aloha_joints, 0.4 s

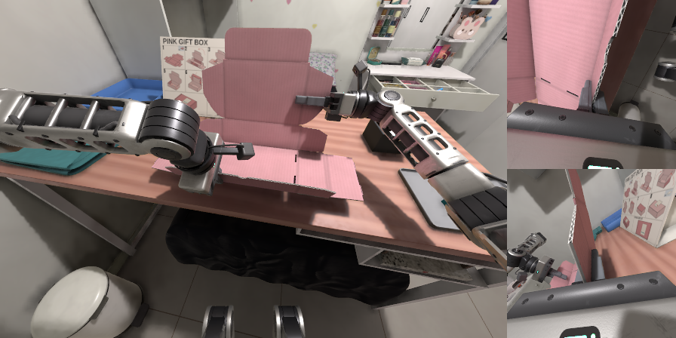R joints 53 37 -37 71 135 -63 -54, 575 -126 187, 21 98 -1, 92 -20 -33, 2. L joints 94 38 -94 130 67 -83 -7, 391 84 75, 41 -9 -91, -89 18 -42, 2. Torso joints 360. Base. Head 0 46. Camera 121 0 385, 70 0 -72, 0 -100 0
[1.645, 0.670, -1.644, 2.277, 1.165, -1.441, -0.122, 0.02, 0.930, 0.647, -0.651, 1.246, 2.354, -1.102, -0.948, 0.02, 0.360, 0.000, 0.000, 0.000, -0.001, 0.799]

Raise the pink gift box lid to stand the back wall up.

[1.619, 0.703, -1.663, 2.279, 1.117, -1.432, -0.098, 0.00, 0.846, 0.627, -0.603, 1.389, 2.287, -1.069, -1.176, 0.00, 0.360, 0.000, 0.000, 0.000, -0.001, 0.799]
